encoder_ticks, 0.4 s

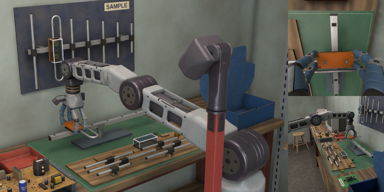R joints -6 72 22 0 82 6, 1118 84 101, 8 1 -100, 100 0 8, 90, tips 18 -54 147, 18 51 147, -18 52 147, -18 -54 147. Torso joints 318. Base. Camera -450 968 806, 74 -60 -31, -63 -78 0
1980,2865,2294,2046,2981,2117,90,18,-54,147,18,51,147,-18,52,147,-18,-54,147,318,0,0,2048

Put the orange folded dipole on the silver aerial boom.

1980,2865,2294,2046,2980,2117,89,18,-55,147,18,52,147,-18,52,147,-18,-55,147,318,0,0,2048
